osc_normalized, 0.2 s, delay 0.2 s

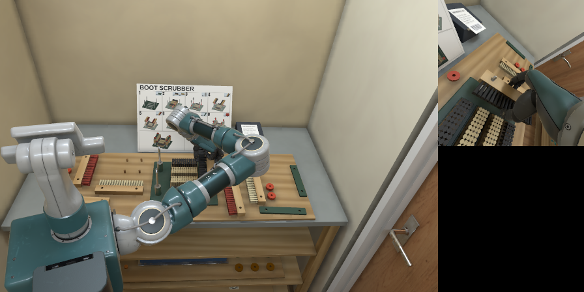R 433 -455 141, -3 1 -100, -29 -96 0, 55, tips 16 11 124, 24 81 125, 6 81 125, -10 43 56, -22 41 51. Base. Camera -437 -106 996, 70 -32 -64, -36 -93 7

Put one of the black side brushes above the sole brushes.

[0.000, -0.004, -0.076, 0.000, 0.000, 0.000, 0.17, 0.000, 0.000, 0.000, 0.000, 0.000, 0.000, 0.000, 0.000, 0.000, 0.000, 0.000, 0.000, 0.000, 0.000, 0.000, 0.000, 0.000, 0.000]
